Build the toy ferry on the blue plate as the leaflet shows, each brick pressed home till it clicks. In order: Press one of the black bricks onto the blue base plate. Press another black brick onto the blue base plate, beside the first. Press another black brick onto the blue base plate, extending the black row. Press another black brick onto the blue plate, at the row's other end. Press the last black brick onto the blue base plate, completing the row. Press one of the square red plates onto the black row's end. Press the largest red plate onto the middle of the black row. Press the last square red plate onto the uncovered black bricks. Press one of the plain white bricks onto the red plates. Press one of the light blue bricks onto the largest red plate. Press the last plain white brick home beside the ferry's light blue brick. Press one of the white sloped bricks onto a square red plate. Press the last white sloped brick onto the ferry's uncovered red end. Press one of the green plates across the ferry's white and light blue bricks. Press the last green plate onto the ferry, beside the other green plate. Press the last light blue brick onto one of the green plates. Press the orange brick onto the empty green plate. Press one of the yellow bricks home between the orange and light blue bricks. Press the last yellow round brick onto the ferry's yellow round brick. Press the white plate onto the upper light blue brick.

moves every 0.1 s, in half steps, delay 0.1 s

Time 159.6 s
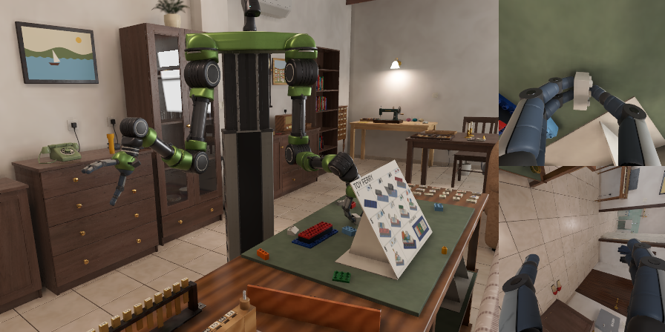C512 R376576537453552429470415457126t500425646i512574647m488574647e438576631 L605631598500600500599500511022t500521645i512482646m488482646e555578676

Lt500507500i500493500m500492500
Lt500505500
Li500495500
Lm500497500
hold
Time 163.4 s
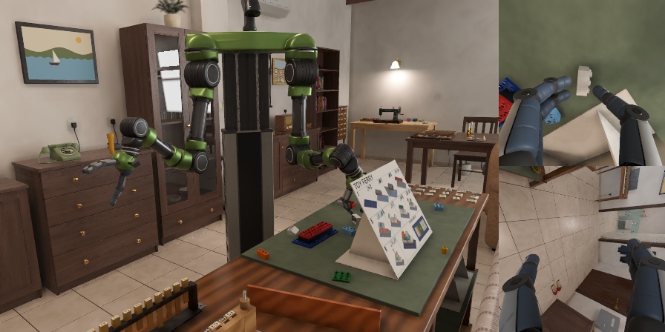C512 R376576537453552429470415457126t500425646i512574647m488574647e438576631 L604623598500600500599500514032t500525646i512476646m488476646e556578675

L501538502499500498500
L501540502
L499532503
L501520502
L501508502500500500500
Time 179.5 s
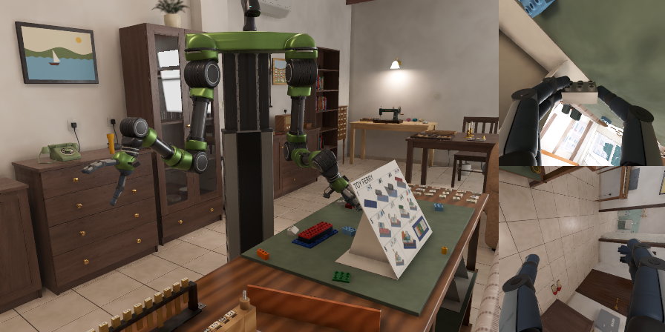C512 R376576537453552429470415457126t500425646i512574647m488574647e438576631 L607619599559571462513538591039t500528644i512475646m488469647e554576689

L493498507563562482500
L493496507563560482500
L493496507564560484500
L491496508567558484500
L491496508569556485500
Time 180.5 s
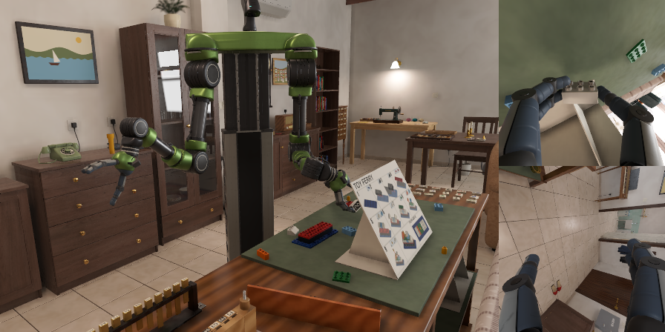C512 R376576537453552429470415457126t500425646i512574647m488574647e438576631 L603618602555583494579451538039t500528645i512475646m488469647e558577685

L489498512577546489500
L489498512578544491500
L489500512578542491500
L489502512579540493500
L489504512579538493500
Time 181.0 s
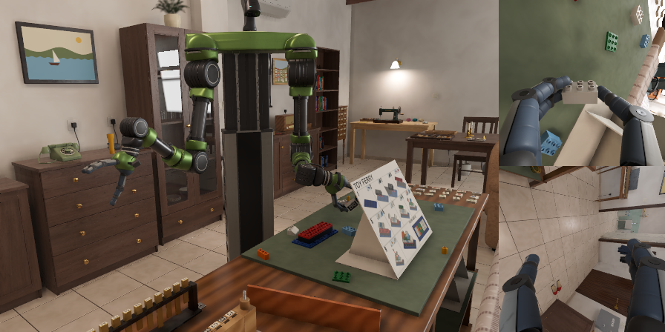C512 R376576537453552429470415457126t500425646i512574647m488574647e437576631 L600618605563575521577440479039t500528645i512475646m488469647e559577683

L489506512579538493500
L487508513582536493500
L488512515583534495500
L488518515583532495500
L491526516580530497500
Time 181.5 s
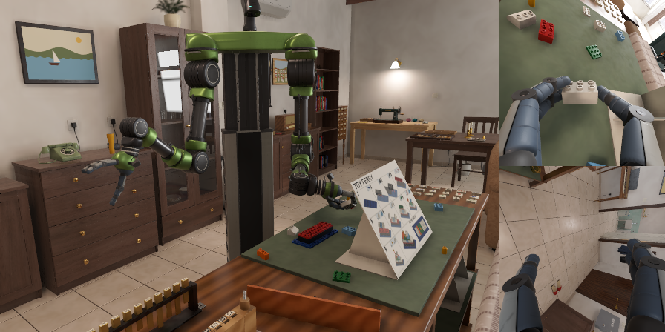C512 R376576537453552429470415457126t500425646i512574647m488574647e437576631 L598619607574554540564462433039t500528645i512475646m488469647e560578681

L493538514568526498500
L494546513555520499500
L497550509533512499500
L499544506
L501534504
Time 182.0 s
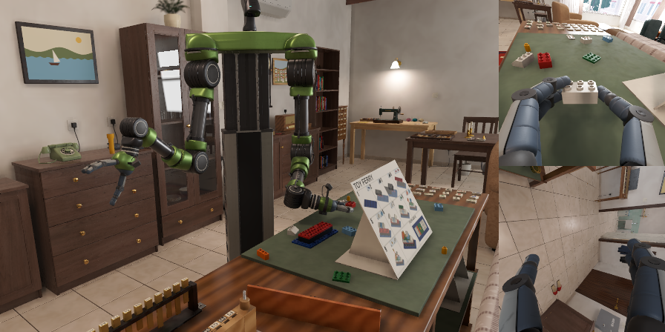C512 R376576537453552429470415457126t500425646i512574647m488574647e437576631 L597627610583530546549499413039t500528645i512475646m488470647e559578677

L501520504
L499512503
L501506502500500500500t500494499i500502500m500509498
Lt500498500i500501500m500503500
Lt500501500i500499500m500499500
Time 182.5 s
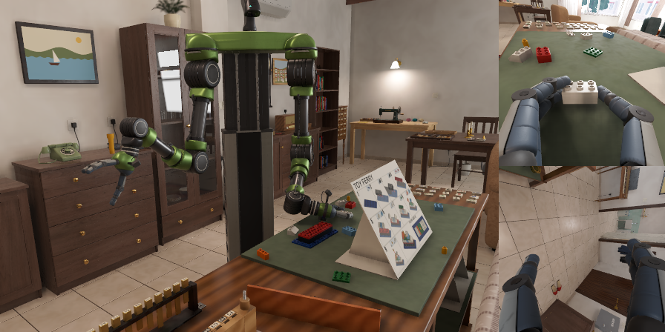C512 R376576537453552429470415457126t500425646i512574647m488574647e437576631 L596631610583530546549500413039t500529645i512475646m488469647e559578676

Lt500502500i500498500m500498500
Lt500503500i500496500m500497500
Lt500504500i500495500m500496500
Lt500509500i500488500m500492500
Lm500495499
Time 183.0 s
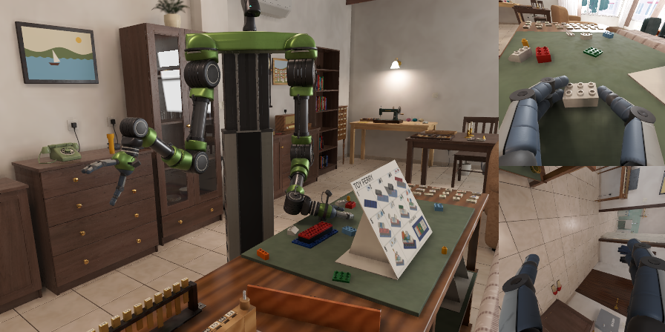C512 R376576537453552429470415457126t500425646i512574647m488574647e437576631 L597631610583530546549500413046t500532645i512472646m488466647e559578676

Lm500497500
Lm500499500
hold
hold
L494488499t500501501
L491474497
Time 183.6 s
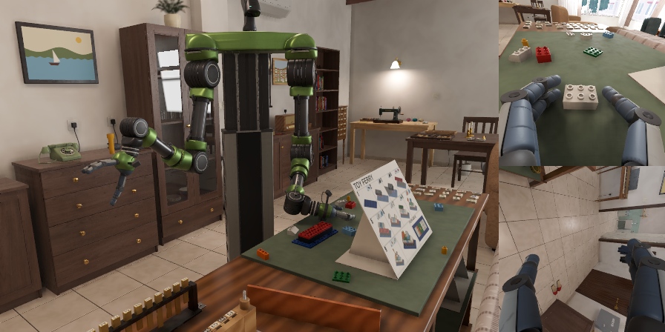C512 R376576537453552429470415457126t500425646i512574647m488574647e437576631 L597631610583530546549500413061t500539645i512462646m488461647e559578676

L483456492
L479444490
L474434486
L475434488
L484444491497498502500
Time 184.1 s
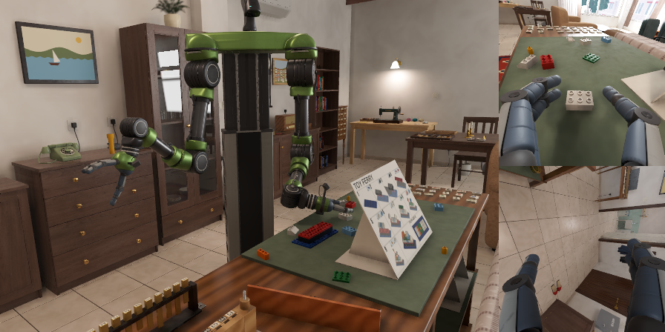C512 R376576537453552429470415457126t500425646i512574647m488574647e437576631 L592621608583530546548500413062t500540646i512462646m488461647e560578677

L495460496489494505500
L506474501476486511500
L511486502462476518500
L515492504450466522500
L517496503442460525500
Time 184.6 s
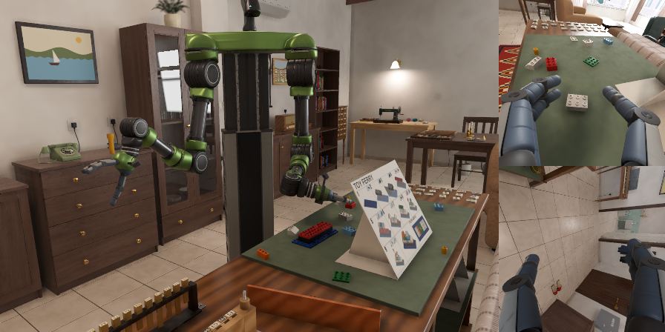C512 R376576537453552429470415457126t500425646i512574647m488574647e437576631 L592614607576544548557491418062t500540646i512462646m488461647e560578678

L517498503437454525500
L518500505437452525500
L516500506439448524500
L517500508442446525500
L514500507443442523500
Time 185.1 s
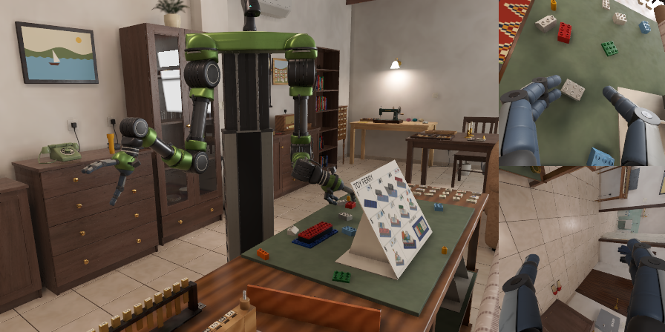C512 R376576537453552429470415457126t500425646i512574647m488574647e437576631 L594615608548577542584474452062t500540646i512462646m488461647e558578679

L513500508445440522500
L511502509448438520500
L511502512451438521500
L511502512454436521500
L509502513456436520500
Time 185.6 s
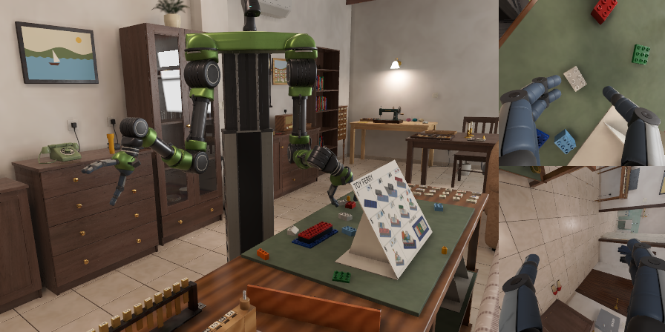C512 R376576537453552429470415457126t500425646i512574647m488574647e437576631 L596616609521594525598479498062t500540646i512462646m488461647e556578680

L506504513463440517500
L505506511470448516500
L504506509479460512500
L503506508485472510500
L502504506492484506500
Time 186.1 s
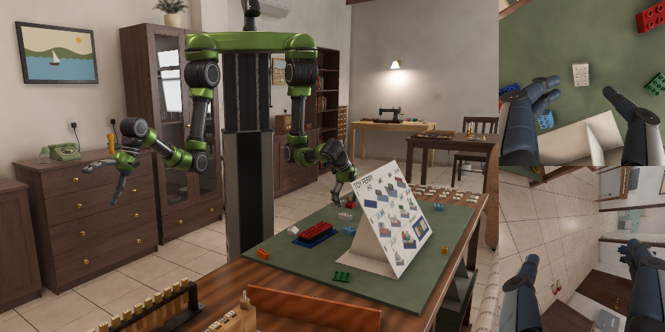C512 R376576537453552429470415457126t500425646i512574647m488574647e437576631 L597617610502600502590498544062t500540646i512462646m488461647e554577682

hold
L501500502500498500500
hold
hold
hold
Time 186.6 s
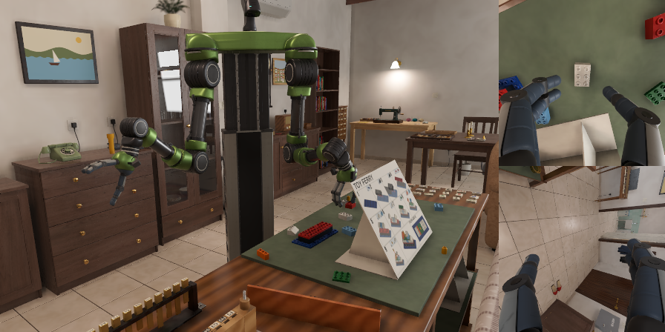C512 R376576537453552429470415457126t500425646i512574647m488574647e437576631 L597618611500600500587500548062t500540646i512462646m488461647e553577682

hold
B498502500
B491510500
B482520500
B473531501
B465539501
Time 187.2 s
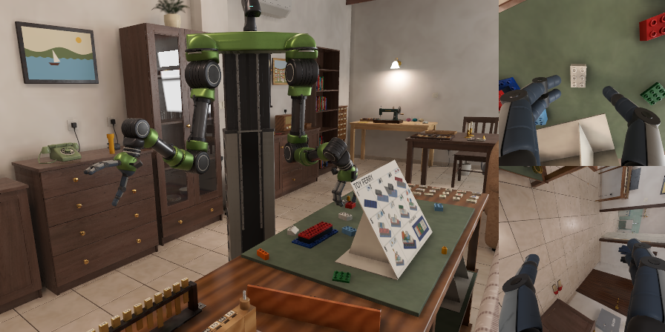C512 R379577541453553429470415457126t500425646i512574647m488574647e444576639 L601617615500600501588499548062t500540646i512462646m488461647e559577690

B460545501
B457548500
B457548501
B460545501
B465540501
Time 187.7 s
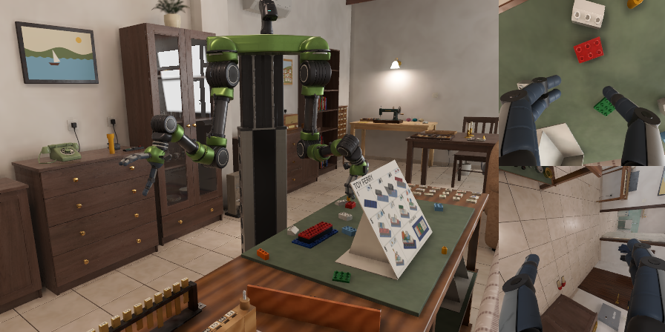C512 R400576567453552429470415457126t500425646i512574647m488574647e463576664 L621618642500600500587500549062t500540646i512462646m488461647e579577715

B471533500
B479523500
B489512500
hold
L494498494
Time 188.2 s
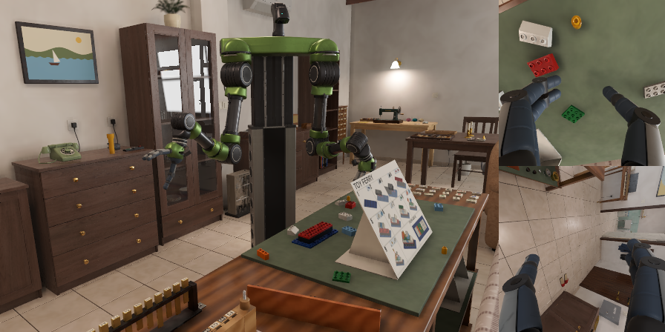C512 R411575582453552429470415457126t500425646i512574647m488574647e471576675 L632618656499600500587501549062t500540646i512462646m488461647e587577726

hold
hold
hold
L503500505498502501500
L496502493499510503500
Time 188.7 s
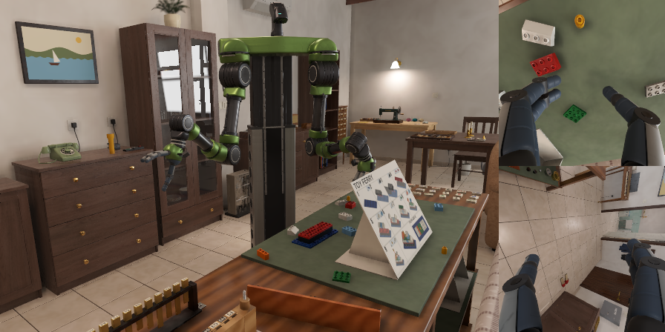C512 R410576580453552429470415457126t500425646i512574647m488574647e471576675 L631617655500600500587500549062t500540646i512462646m488461647e587577726

L486502478501522504500t500499500i500500501m500501500
L473504460500538507500t500496499i500503500m500503500
L464506447499554510500t500499500i500501500m500501500
L454508435499568510500t500496500i500504500m500503500
L447508427499578510500t500501500i500499500m500500499
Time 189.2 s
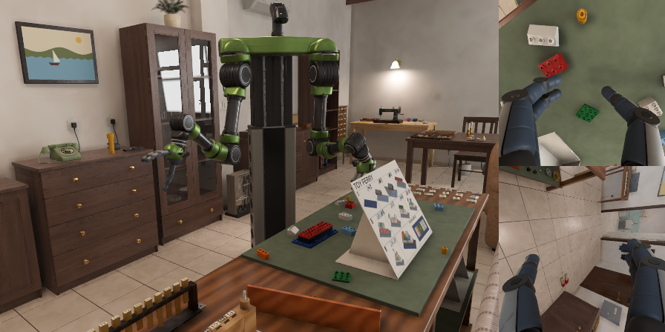C512 R410576580453552429470415457126t500425646i512574647m488574647e471576675 L626618648495600501596504527058t500538645i512463646m488462647e589578724

L440508422498584508500i500499500m500500499
L438508419497586507500t500501500m500499500
L435508418495586503500
L434506416494586502500
L433506418492584498500
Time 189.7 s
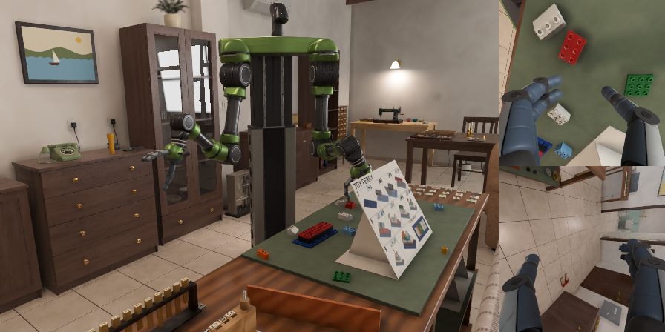C512 R410576580453552429470415457126t500425646i512574647m488574647e471576675 L613620631493600505594508466059t500539645i512462646m488462646e591578718

L431508419491582497500
L435512425489576495500
L443514437488566493500
L458518456491546494500
R501498502 L475518473493528497500
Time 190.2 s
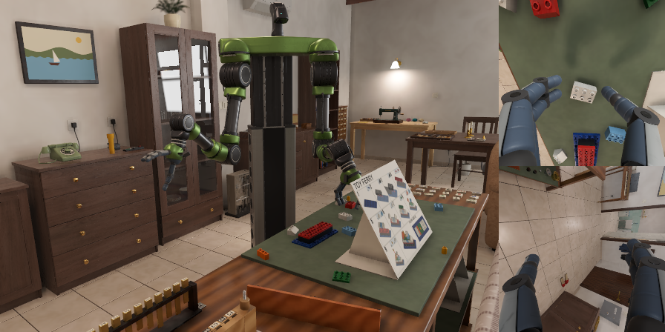C512 R410576580453552429470415457126t500425646i512574647m488574647e471576675 L600623614499600502561502421059t500538646i512462646m488462646e591578713

L489514491
hold
hold
L501500502
L501500502
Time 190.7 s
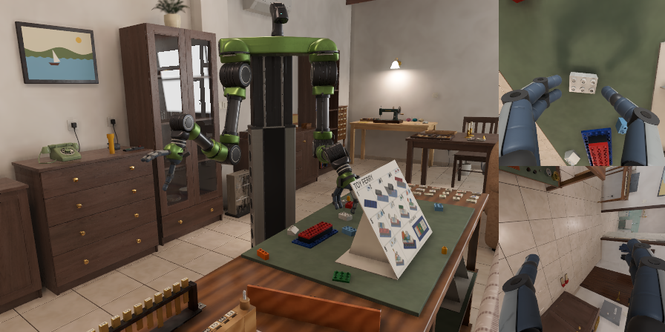C512 R410576580453552429470415457126t500425646i512574647m488574647e471576675 L597625612500600500554500416059t500538646i512462646m488462646e591578713

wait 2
L502506499
L499516496
L499524496
L499528498
L500526500
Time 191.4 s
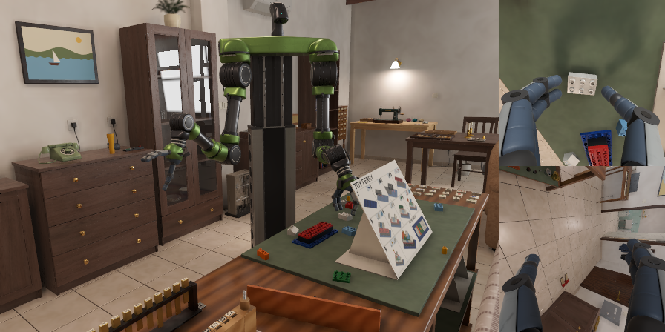C512 R410576580453552429470415457126t500425646i512574647m488574647e471576675 L597627611500600500554500416059t500538646i512462646m488462646e591578712

L501522502
hold
hold
hold
L501500502t500496500i500504500m500504500
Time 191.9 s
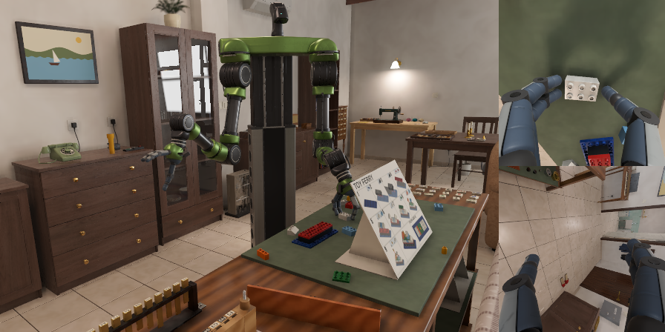C512 R410576580453552429470415457126t500425646i512574647m488574647e471576675 L597632611500600500554500416059t500538646i512462646m488462646e591578712

Lt500495500i500505500m500505500
Lt500495500m500505500
Lt500495500i500505500m500505500
Lt500495500i500505500m500505500
Lt500495500i500505500m500505500
Lt500499500i500505500m500505500
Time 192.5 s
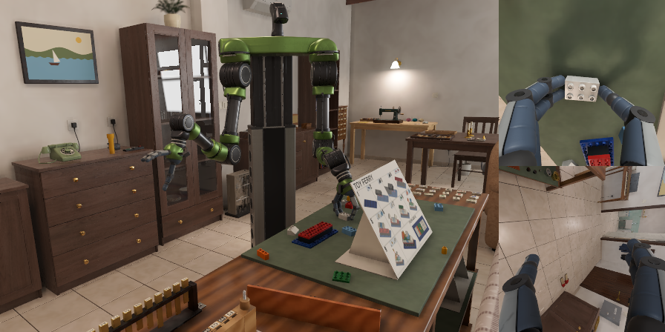C512 R410576580453552429470415457126t500425646i512574647m488574647e471576675 L597632611500600500554500416045t500531646i512469647m488469647e591578712

Lt500494498i500504499m500504499
Lt500484495i500511497m500511497
Lt500473491i500518495m500518495
Lt500473490i500520494m500521494
Li500521494
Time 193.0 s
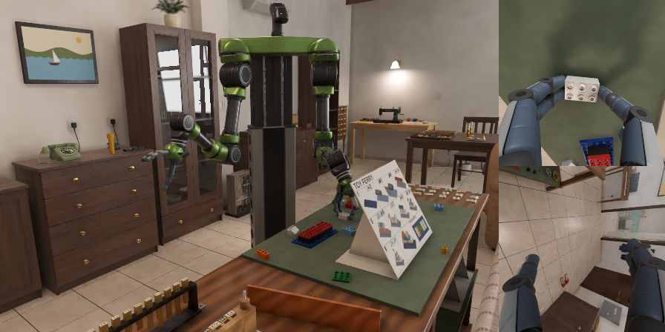C512 R410576580453552429470415457126t500425646i512574647m488574647e471576675 L597632611500600500554500416041t500529645i512470646m488470646e591578712

Lm500522494
Li500522494
Lt500475491
hold
L501496502
L501482502
L499464498
L488444482500498500500
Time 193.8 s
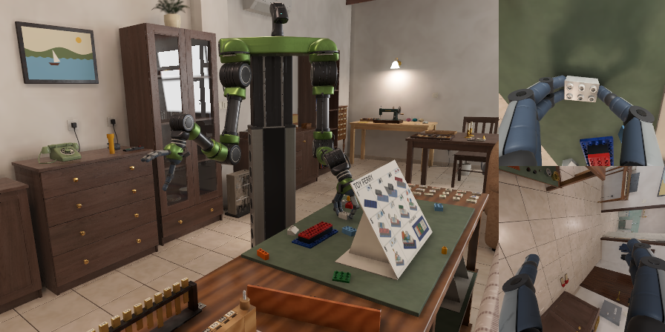C512 R410576580453552429470415457126t500425646i512574647m488574647e471576675 L597629611500600500554500416041t500529644i512470646m488470646e591578712

L474436457500496500500
L451440427500490500500
L432456406503486501500
L416472393504482502500
L410484392504480502500
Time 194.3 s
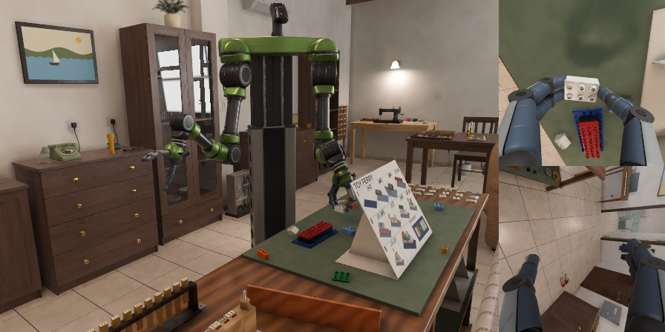C512 R410576580453552429470415457126t500425646i512574647m488574647e471576675 L586619596499600501560501420041t500528644i512470646m488470646e588576694

L407492394503478501500
L409498400500478500500
L414502411498480501500
L427506426498482501500
L449510450498486501500
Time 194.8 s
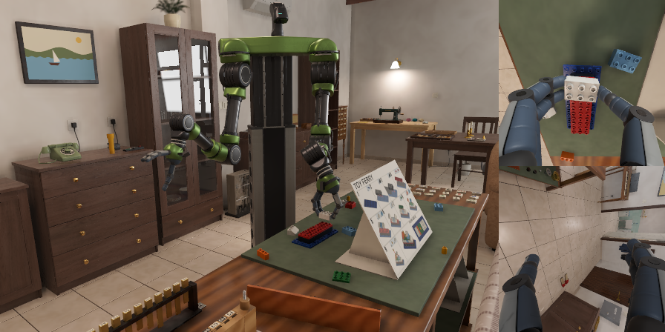C512 R410576580453552429470415457126t500425646i512574647m488574647e471576675 L567619574499600502572502430041t500528644i512470646m488470646e579566669

L470514470498492504500
L489512488
L498506497
hold
hold
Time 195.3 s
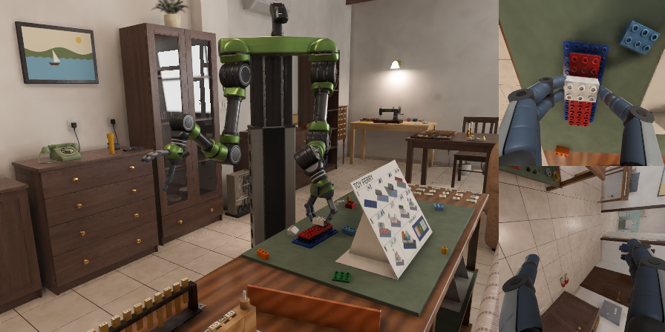C512 R410576580453552429470415457126t500425646i512574647m488574647e471576675 L563621570497600501574503433041t500528644i512470646m488470646e577563664

hold
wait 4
L502498503501498497500
L504500502
L503504501
L503508501
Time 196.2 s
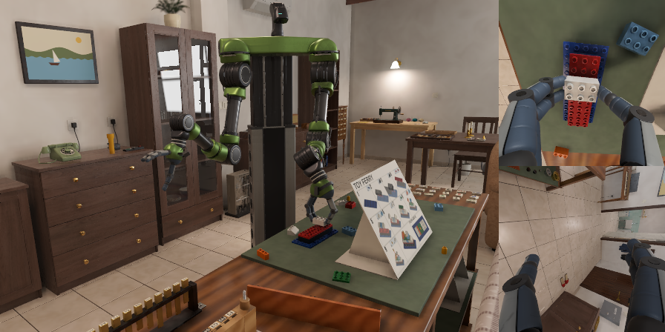C512 R410576580453552429470415457126t500425646i512574647m488574647e471576675 L564621570498600502575502434041t500528644i512470646m488470646e576563664

L502508499
L504508499
L504504502
L503502505
L499500506
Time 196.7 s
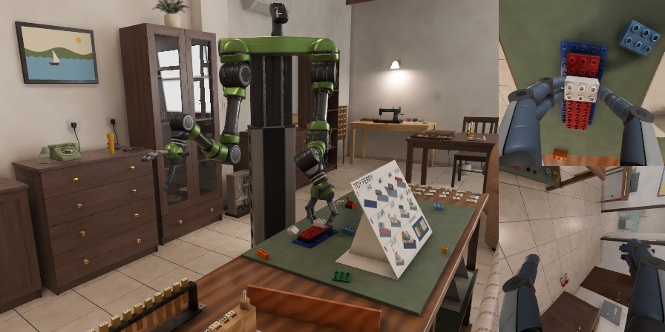C512 R410576580453552429470415457126t500425646i512574647m488574647e471576675 L564623570498600502575502434041t500529644i512470646m488470646e576562664

L496500505
L496500501
L499500498
L502502499
L504502502
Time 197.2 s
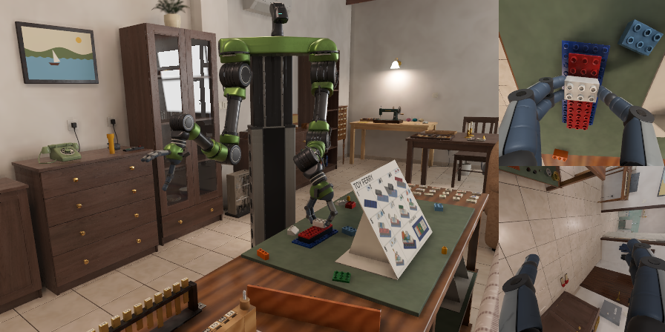C512 R410576580453552429470415457126t500425646i512574647m488574647e471576675 L563623570498600502575502433041t500528644i512470646m488470646e576562663

L504506502t500476492i500522493m500522493
L505512504
L503518505
L503522505
L503528505
